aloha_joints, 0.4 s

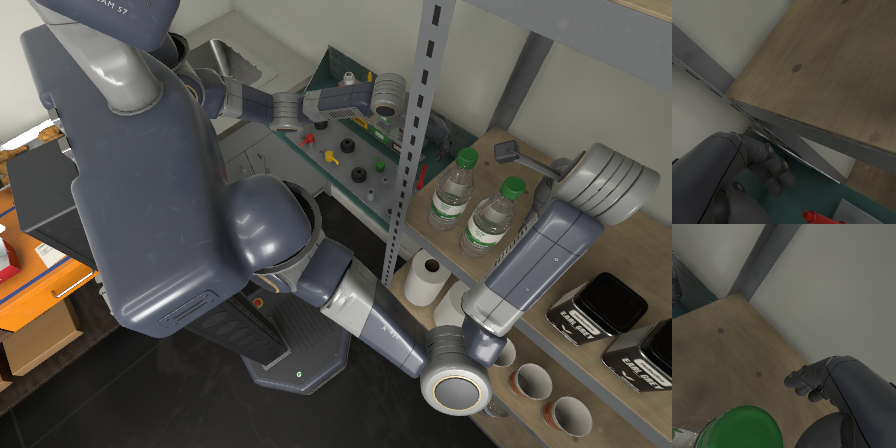R joints 63 69 -42 94 70 -99 -6, 493 -357 1230, 0 0 -100, 94 34 0, 96, tips 15 -12 123, 21 106 124, 4 106 125, -13 107 122, -28 104 102. L joints -1 50 -50 82 20 -82 31, 539 -70 1059, 0 0 -100, -92 39 0, 39, tips 14 -20 124, 24 -74 125, 7 -74 125, -10 -40 66, -21 -39 60. Torso joints 717. Base. Camera 59 -432 1744, 23 43 -87, 82 -57 -7
[-0.018, 0.867, -0.871, 1.437, 0.341, -1.431, 0.547, 0.41, 0.014, -0.020, 0.124, 0.024, -0.074, 0.125, 0.007, -0.074, 0.125, -0.010, -0.040, 0.066, -0.021, -0.039, 0.060, 1.101, 1.210, -0.732, 1.641, 1.216, -1.734, -0.113, 1.00, 0.015, -0.012, 0.123, 0.021, 0.106, 0.124, 0.004, 0.106, 0.125, -0.013, 0.107, 0.122, -0.028, 0.104, 0.102, 0.717, 0.000, 0.000, 0.000]

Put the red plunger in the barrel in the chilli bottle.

[-0.021, 0.829, -0.886, 1.418, 0.308, -1.389, 0.560, 0.30, 0.015, -0.025, 0.124, 0.024, -0.069, 0.125, 0.007, -0.068, 0.125, -0.010, -0.040, 0.065, -0.021, -0.039, 0.060, 1.101, 1.210, -0.732, 1.641, 1.216, -1.734, -0.113, 1.00, 0.015, -0.012, 0.123, 0.021, 0.106, 0.124, 0.004, 0.106, 0.125, -0.013, 0.107, 0.122, -0.028, 0.104, 0.102, 0.717, 0.000, 0.000, 0.000]
